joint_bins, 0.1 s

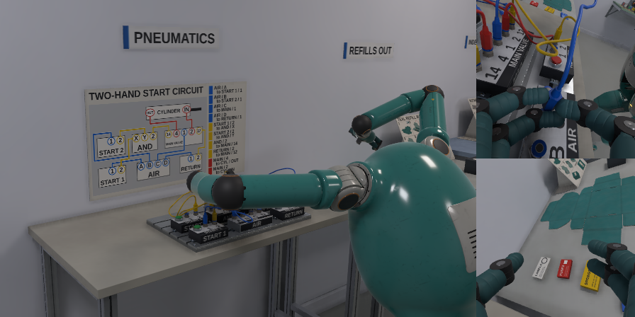R joints 159 84 -124 138 64 -114 -117, 456 -390 1076, 46 -78 -42, -87 -32 -36, 70, tips 0 -44 144, 12 43 146, -12 43 145. L joints 56 94 -39 102 -22 68 -163, 435 240 936, -10 -89 -45, -96 -4 28, 0, tips 0 8 130, 12 -14 132, -12 2 128. Torso joints 391. Base. Camera -790 1336 1489, 74 -63 -24, -64 -77 2

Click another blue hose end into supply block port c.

128 128 128 128 128 128 128 141 128 128 128 128 128 128 128 128 128 127 127 128 127 127 128 127 0 128 128 128 128 128 128 128 128 128 128 128 128 128
